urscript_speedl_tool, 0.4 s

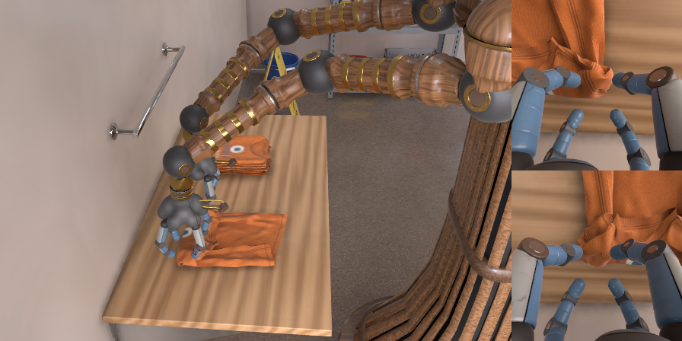R -212 1001 1283, -6 100 -1, -76 -5 -65, 63, tips 0 -42 178, 40 0 178, 0 41 178, -41 0 178. L -227 1001 1078, -5 100 2, 65 5 -76, 70, tips 0 45 179, 45 0 179, 0 -45 179, -45 0 179. Base. Camera 1080, -2 57 82, 100 3 0

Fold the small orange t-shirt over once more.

speedl(in_tool([0.003, -0.016, -0.058, 0.00, 0.00, 0.00]), a=5) # right
rq_move(164) # right
set_thumb([0.000, 0.000, 0.000]) # right
set_index([0.002, 0.000, 0.000]) # right
set_middle([0.000, 0.000, 0.000]) # right
set_ring([0.000, 0.000, 0.000]) # right
speedl(in_tool([0.005, 0.017, -0.057, 0.00, 0.00, 0.00]), a=5) # left
rq_move(163) # left
set_thumb([0.000, 0.000, 0.000]) # left
set_index([0.000, 0.000, 0.000]) # left
set_middle([0.000, 0.000, 0.000]) # left
set_ring([0.000, 0.000, 0.000]) # left
set_base([0.000, 0.000, 0.000])
